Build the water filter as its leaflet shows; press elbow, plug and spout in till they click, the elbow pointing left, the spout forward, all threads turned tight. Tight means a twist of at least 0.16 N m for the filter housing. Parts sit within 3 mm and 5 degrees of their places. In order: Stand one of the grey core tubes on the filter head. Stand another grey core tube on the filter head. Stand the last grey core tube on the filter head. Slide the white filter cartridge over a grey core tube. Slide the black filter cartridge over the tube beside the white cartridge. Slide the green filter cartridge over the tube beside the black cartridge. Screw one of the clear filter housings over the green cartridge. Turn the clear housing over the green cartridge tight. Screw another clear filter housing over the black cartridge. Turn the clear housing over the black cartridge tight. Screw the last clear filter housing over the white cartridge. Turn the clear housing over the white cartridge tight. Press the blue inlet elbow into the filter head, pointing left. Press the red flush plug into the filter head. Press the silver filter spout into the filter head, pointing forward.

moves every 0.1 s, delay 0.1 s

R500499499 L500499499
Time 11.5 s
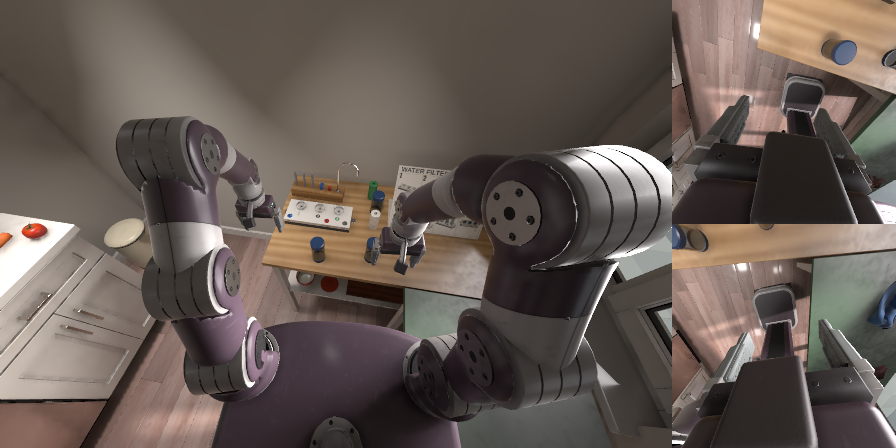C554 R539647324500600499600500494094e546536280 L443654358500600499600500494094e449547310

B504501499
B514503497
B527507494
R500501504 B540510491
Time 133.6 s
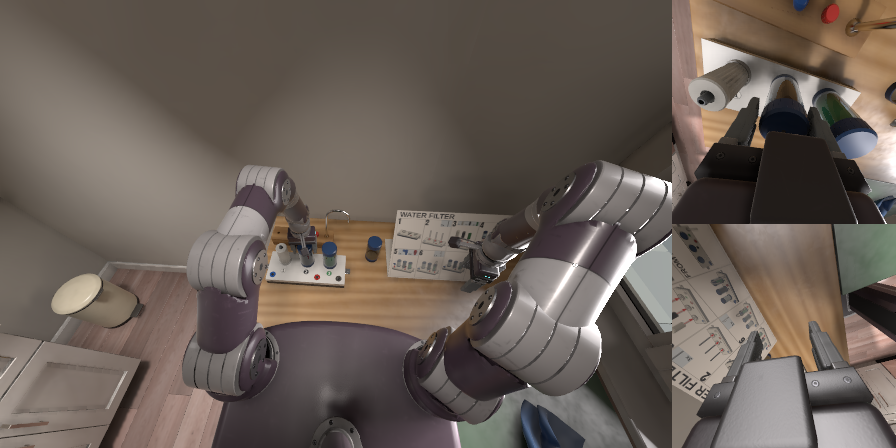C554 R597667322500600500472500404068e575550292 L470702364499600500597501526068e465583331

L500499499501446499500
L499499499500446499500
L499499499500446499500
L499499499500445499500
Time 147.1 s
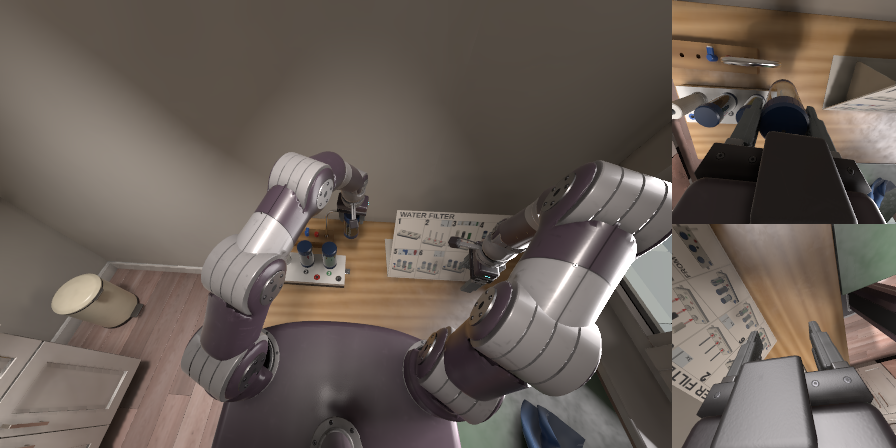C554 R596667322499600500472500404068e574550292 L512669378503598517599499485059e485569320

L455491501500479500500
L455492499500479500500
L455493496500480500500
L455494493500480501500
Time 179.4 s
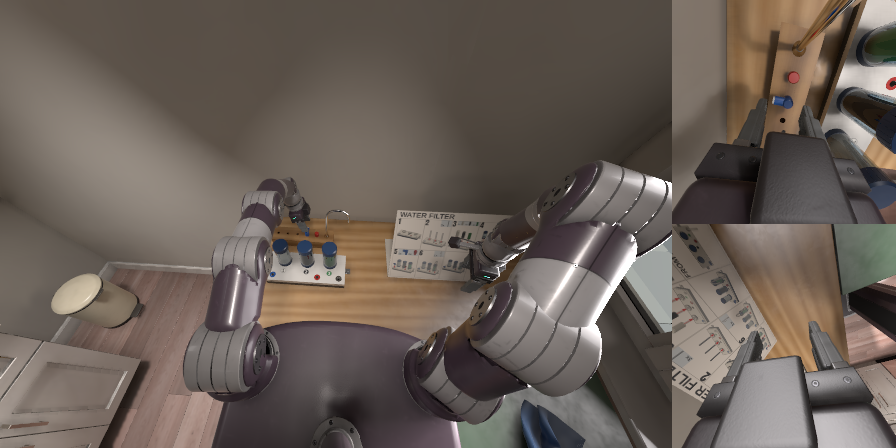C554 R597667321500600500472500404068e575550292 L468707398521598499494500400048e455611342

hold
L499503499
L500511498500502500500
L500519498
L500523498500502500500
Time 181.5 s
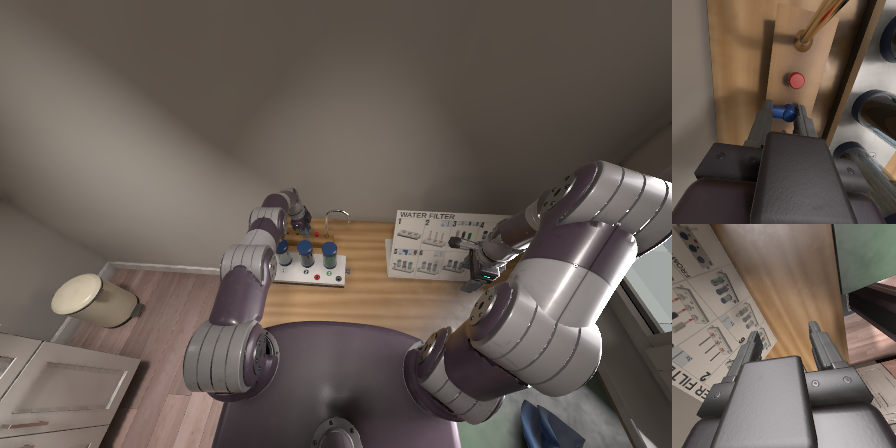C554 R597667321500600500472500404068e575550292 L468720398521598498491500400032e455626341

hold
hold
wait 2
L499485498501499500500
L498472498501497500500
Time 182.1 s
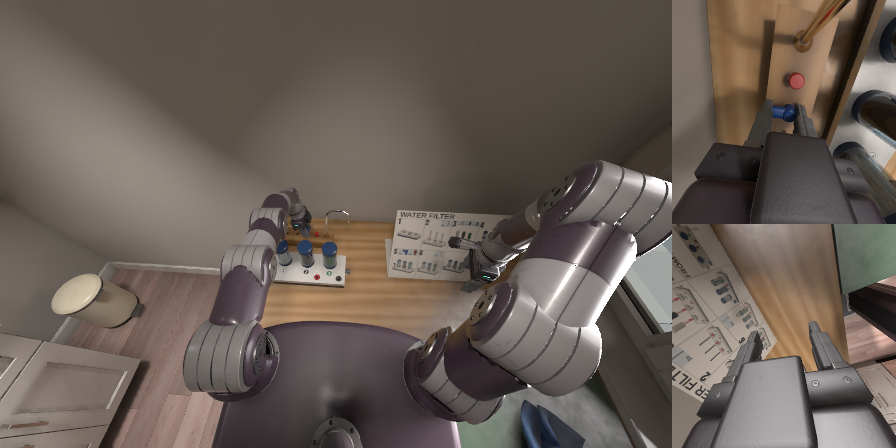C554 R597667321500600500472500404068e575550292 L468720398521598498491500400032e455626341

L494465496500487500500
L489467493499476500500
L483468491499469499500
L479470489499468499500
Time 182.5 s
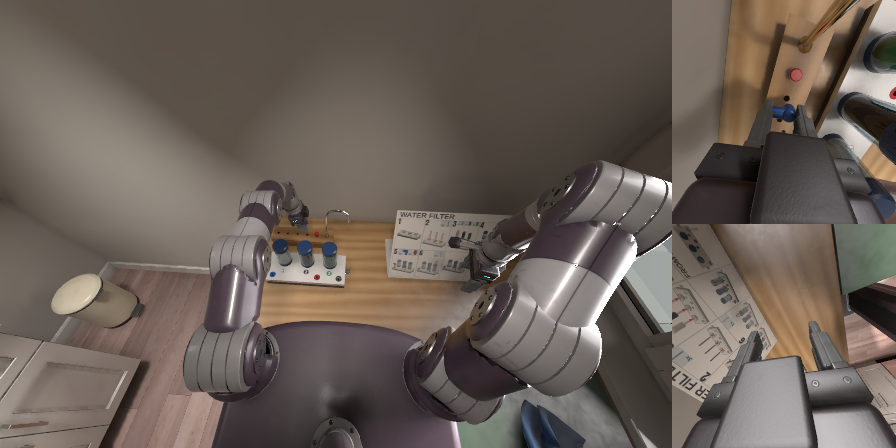C554 R597667321500600500472500404068e575550291 L465708397520598503510501401032e454608341

L477471488499467499500
L477471488499467500500
L476472488499467500500
L475473487499468500500
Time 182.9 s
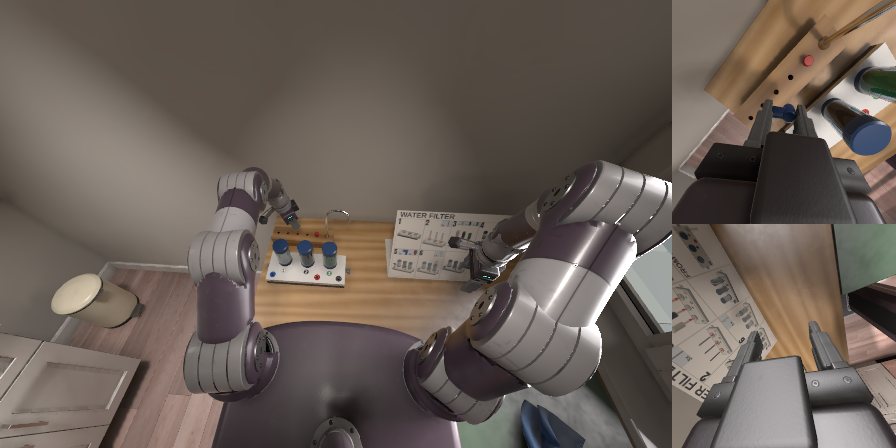C554 R597667321500600500472500404068e575550292 L457696393518598512555500416032e449590337

L474474487499468500500
L474474487499467500500
L474475487500467500500
L476476487500469500500
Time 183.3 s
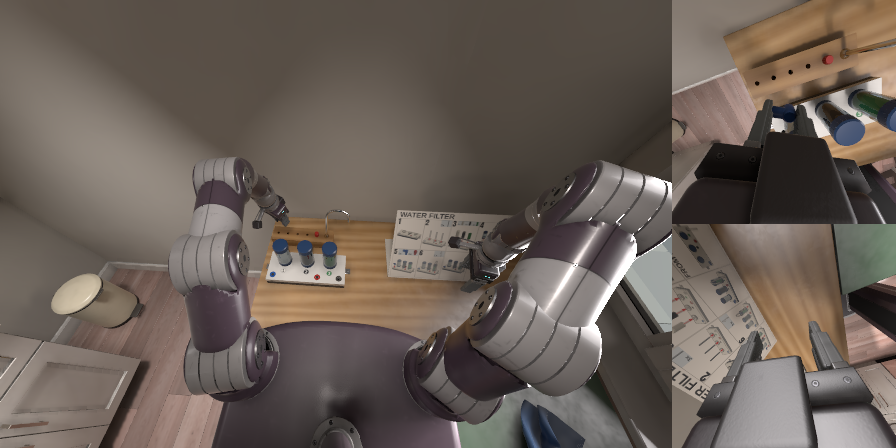C554 R597667321500600500472500404068e575550292 L445684388509598519590500456032e445574329

L480481489499475500500
L485486492499482500500
L490491494500488500500
L493494496500493500500
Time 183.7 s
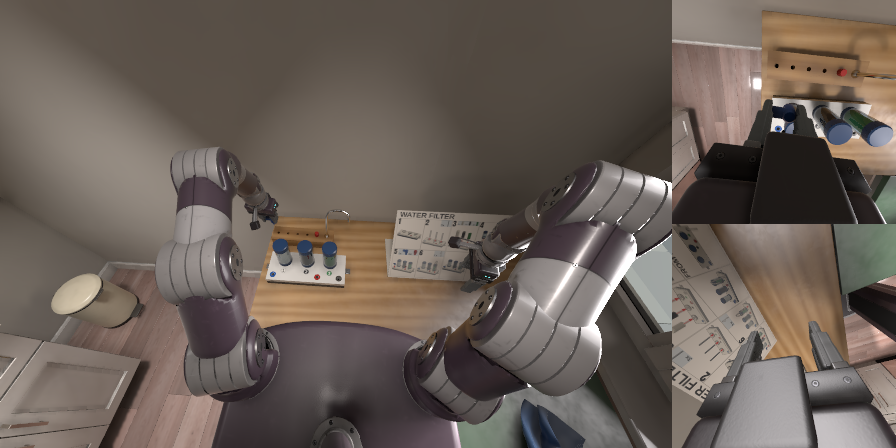C554 R597667322500600500472500404068e575550292 L437677384503598521599500488032e443568325

L496496497500496500500
L497497498500497500500
hold
hold
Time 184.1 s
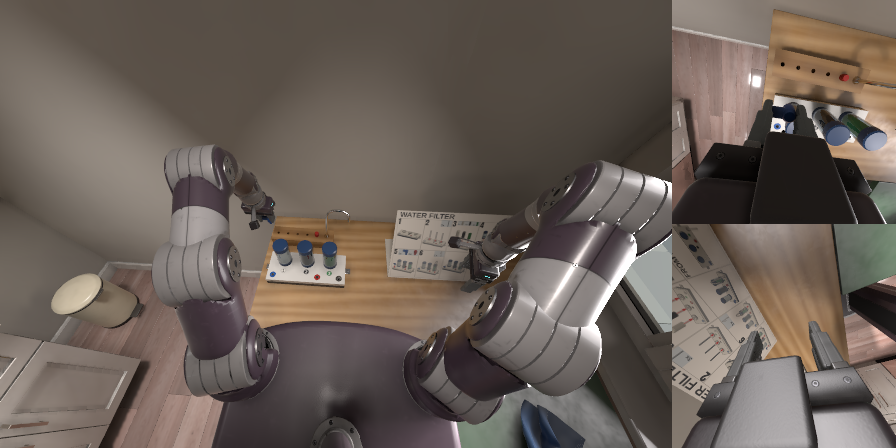C554 R597667322500600500472500404068e575550292 L436676383502598521600500494032e443567325

hold
B496500500
B485500500
B469500501
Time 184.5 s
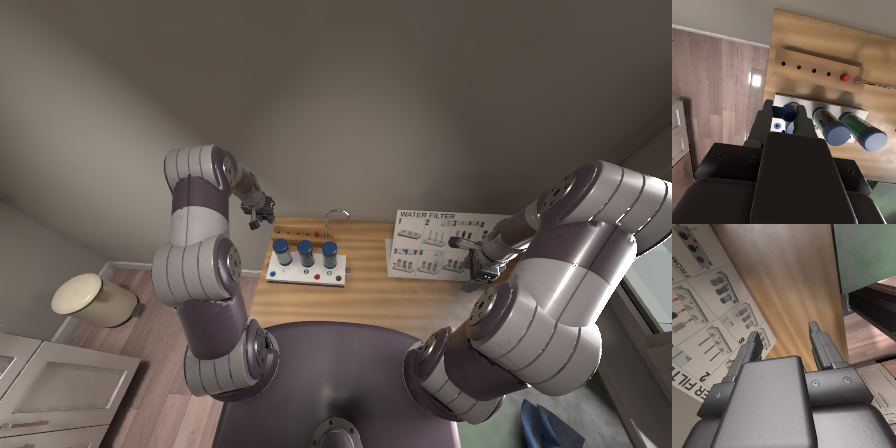C554 R597667321500600500472500404068e575550291 L436676382501598521600500494032e443567324

L500496494 B455500501
B447500501
B446500501
B450500501
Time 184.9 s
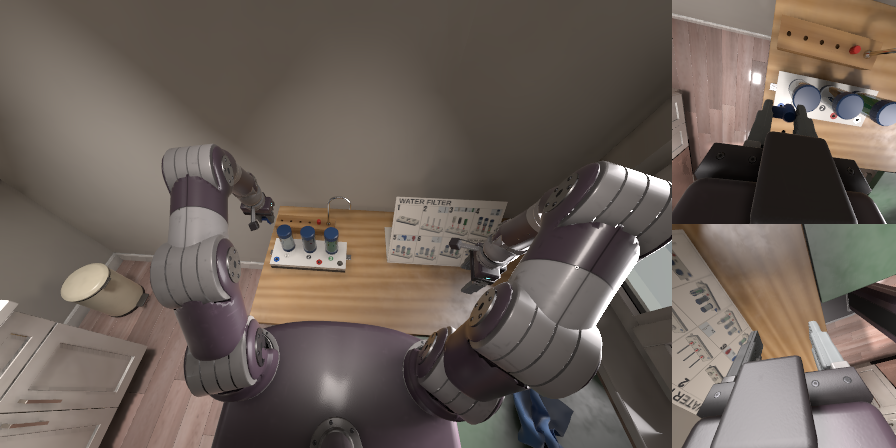C553 R597667321500600500472500404068e575550293 L436675383502598522600500494032e443567326

B460500501
B474500501
hold
hold
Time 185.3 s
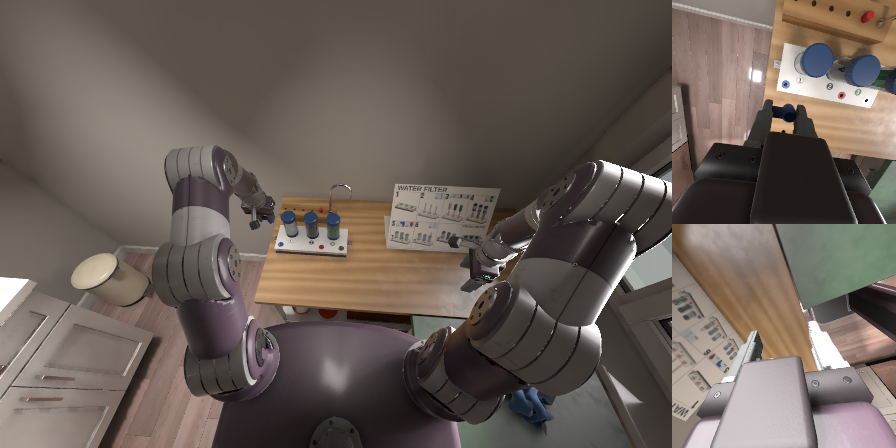C553 R597667323500600500472500404068e575550295 L436675384502598522600500494032e443567328

hold
hold
hold
hold
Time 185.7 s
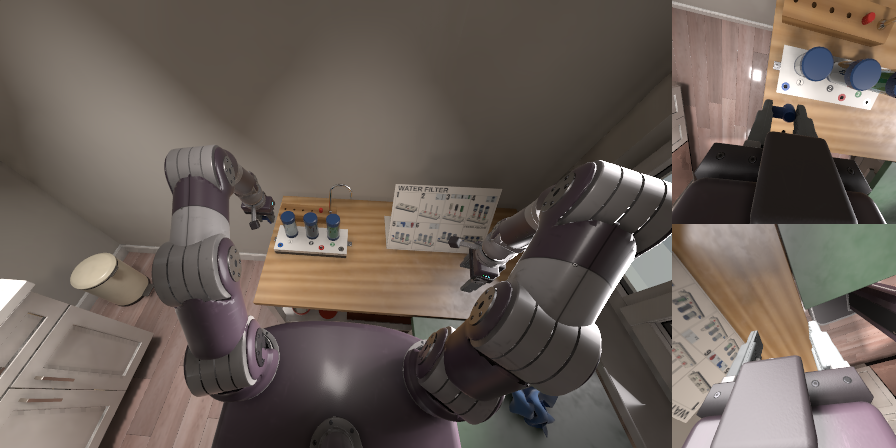C554 R597667321500600500472500404068e575550291 L436676383501598521600500494032e443567324

hold
hold
hold
hold
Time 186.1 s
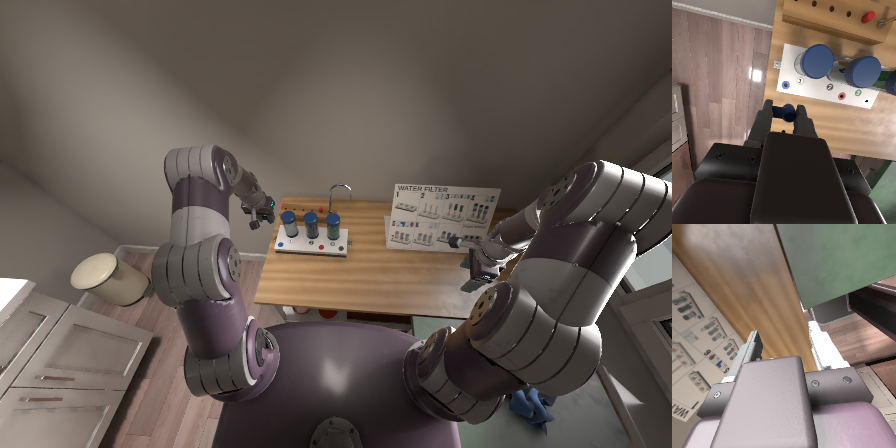C554 R597667322500600500472500404068e575550292 L436676383502598521600500494032e443567325

L500516500
L500533500
L501546501
L501551503
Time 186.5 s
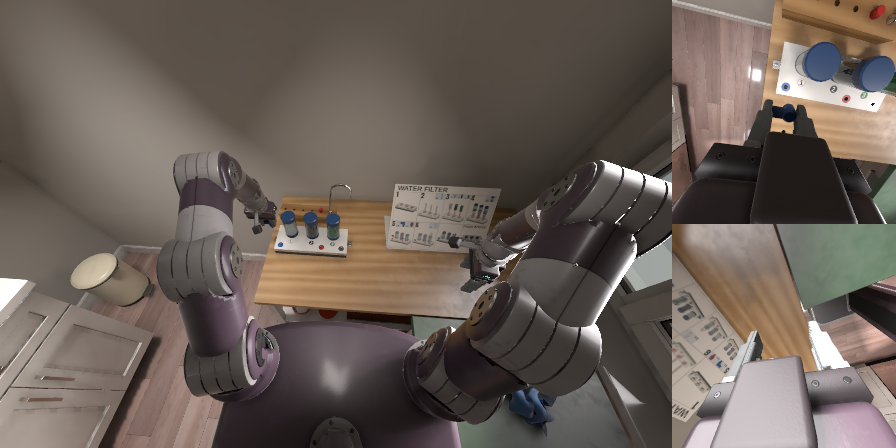C554 R597667322500600500472500404068e575550292 L436688384502598520600500494032e442576330

L501555503501501500500
L501552502
L500543500
L500532499
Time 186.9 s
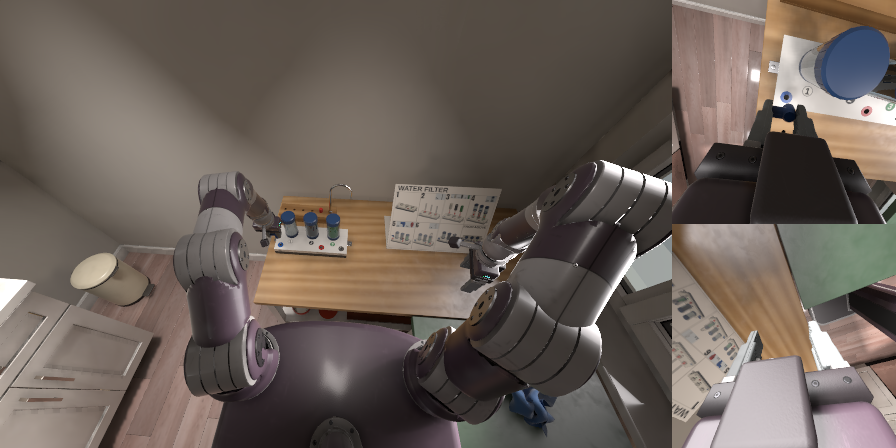C554 R597667321500600500472500404068e575550291 L437709385502598520600499493032e442594335

L500521499
L500512499
L500506499
L500504499
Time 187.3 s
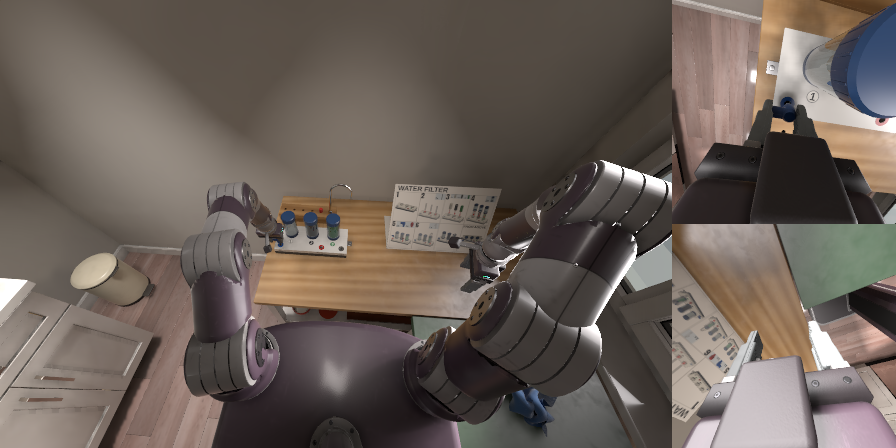C554 R597667321500600500472500404068e575550292 L437716385502598521600500493032e442599337

hold
hold
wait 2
L500500499
L500503500499501500500
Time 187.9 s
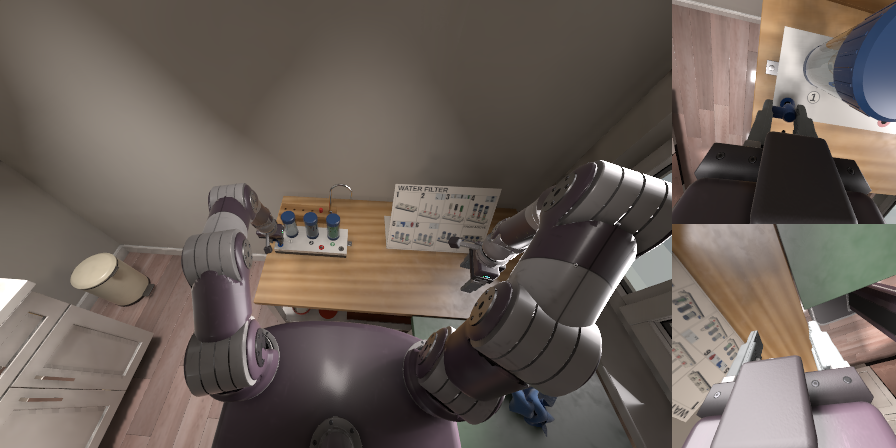C554 R597667321500600500472500404068e575550292 L437717385502598521600500493032e442600337

L499505500498501500500
L499505500
L500505499
L500505499
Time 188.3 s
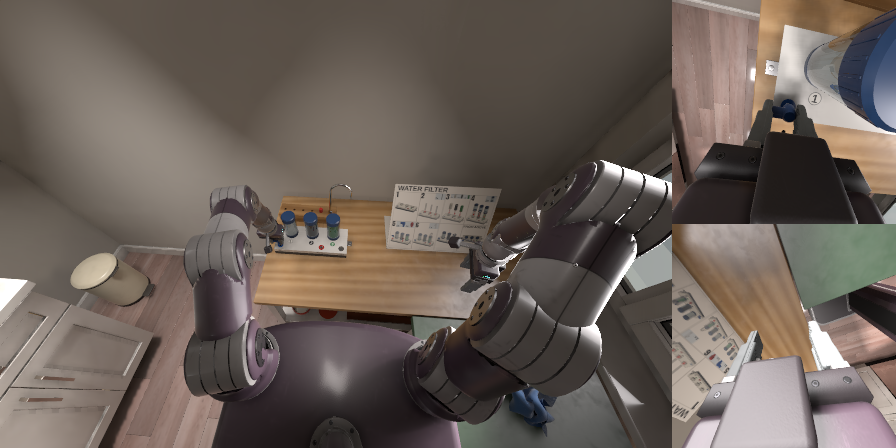C554 R597667321500600500472500404068e575550292 L436719385502598519600499492032e441603337

L500505499
L500505500
L500505500
L500505500
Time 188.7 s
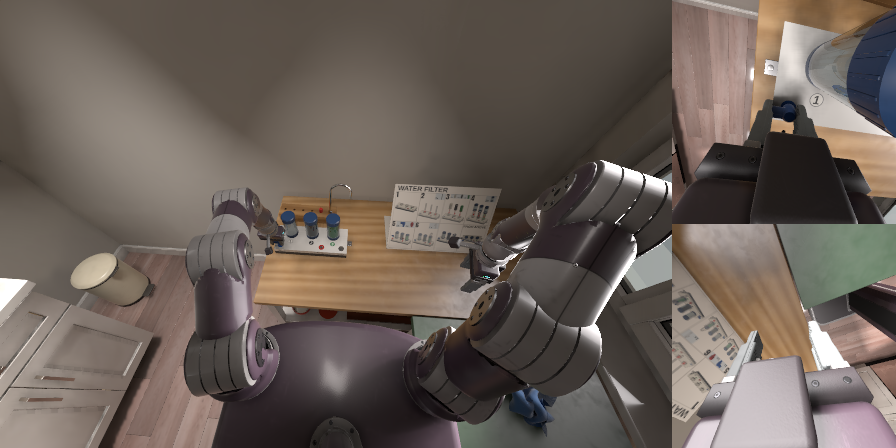C554 R597667322500600500472500404068e575550292 L437721385502598519600499492032e441606338

L500505500
L499504500
L499506500
L499509500
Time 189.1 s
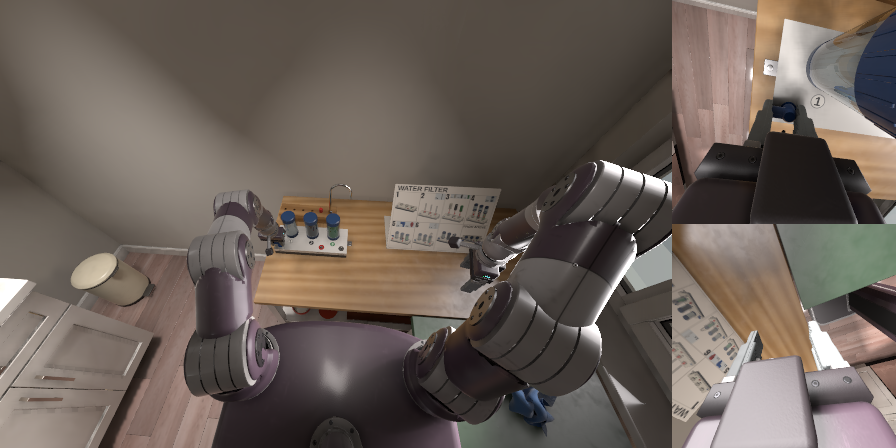C554 R597667322500600500472500404068e575550292 L437723386502598519600499492032e441607339

L499511500
L499500501
hold
hold
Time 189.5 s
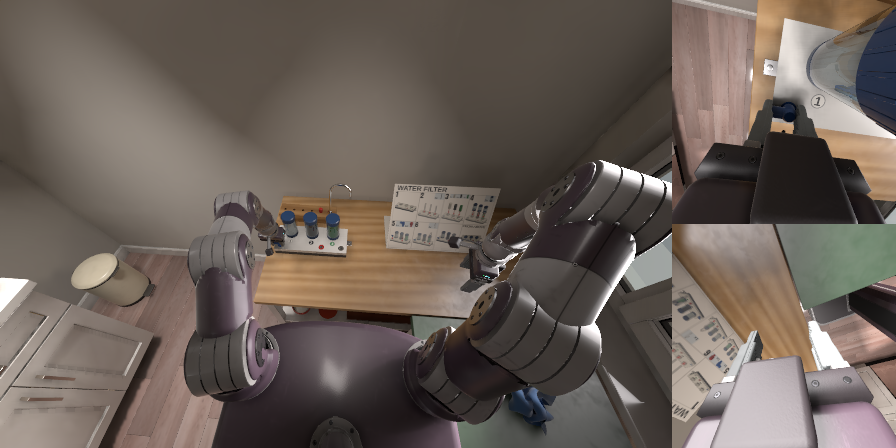C554 R597667322500600500472500404068e575550292 L436723386502598519600500492032e441607338

hold
hold
hold
L499499500
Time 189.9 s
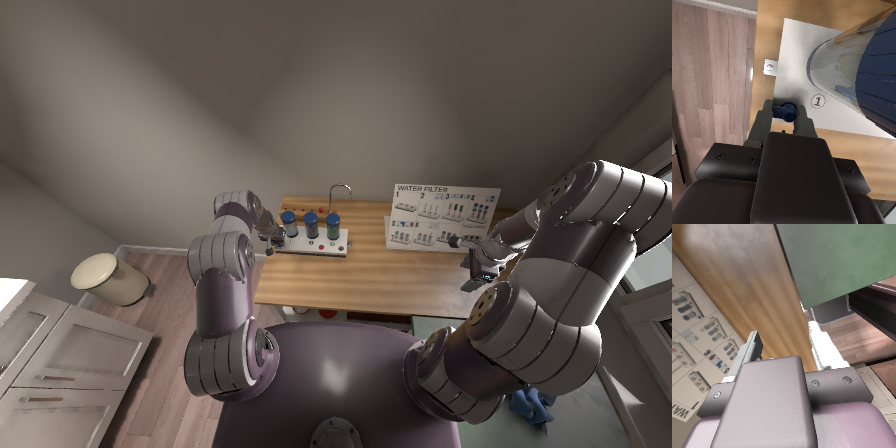C554 R597667322500600500472500404068e575550292 L436723386502598519600500492032e441607338

L499498500
L499497500
hold
hold
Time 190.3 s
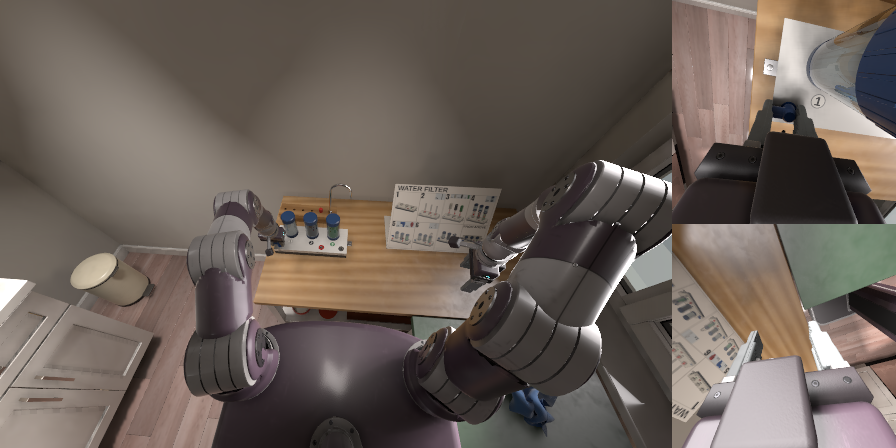C554 R597667322500600500472500404068e575550292 L437723385502598519600500492032e441606338

L500499499
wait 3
L500499499500500500516
hold
hold
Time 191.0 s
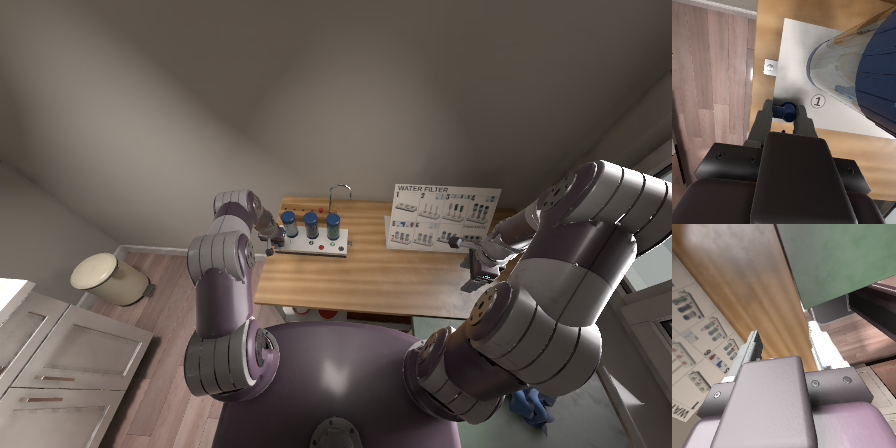C554 R597667321500600500472500404068e575550292 L437723385502598519600500492032e442606338

hold
L499494499
L499481500
L498469499499499500500
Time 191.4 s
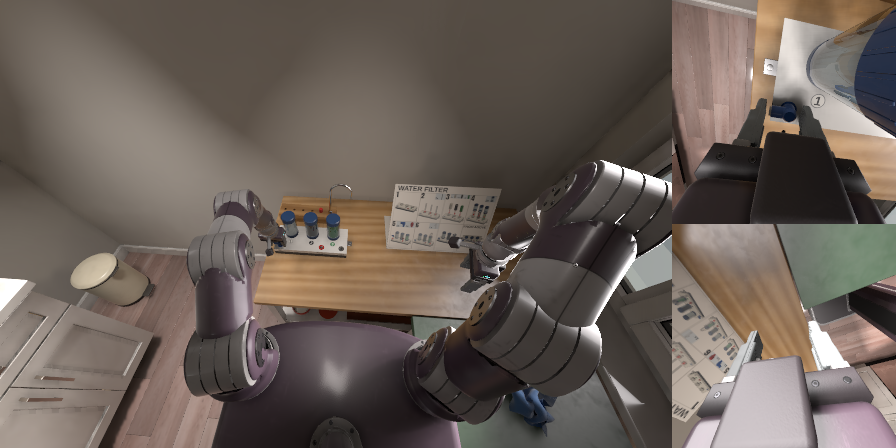C554 R597667321500600500472500404068e575550292 L437722385502598519600500492048e442606338

L494465495498498500500
L487464490496497500500
L477463484494495500500
L470462480493494500500
